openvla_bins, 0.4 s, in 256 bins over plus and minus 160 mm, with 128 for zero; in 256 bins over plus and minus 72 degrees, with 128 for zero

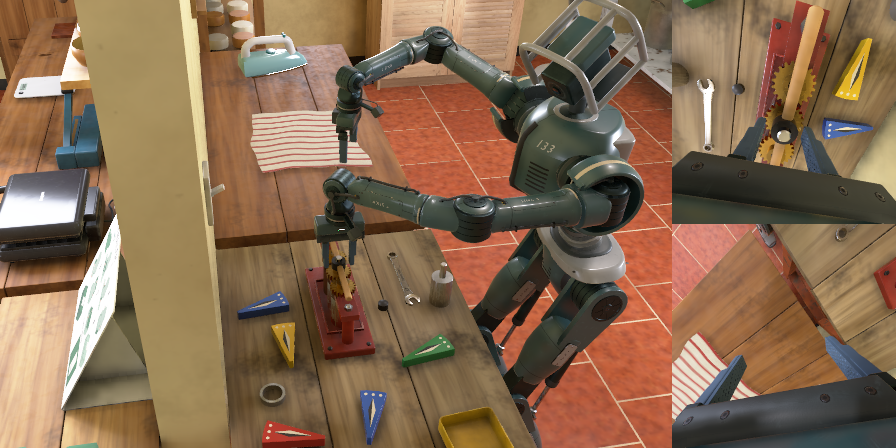R 35 -213 2100, -1 81 58, -24 56 -79, 110. L 7 86 1778, -1 82 57, -98 10 -16, 50. Base. Camera 1269, 1 -81 -58

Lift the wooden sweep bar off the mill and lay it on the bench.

128 128 128 128 128 128 255 128 129 129 128 128 128 23 128 128 128
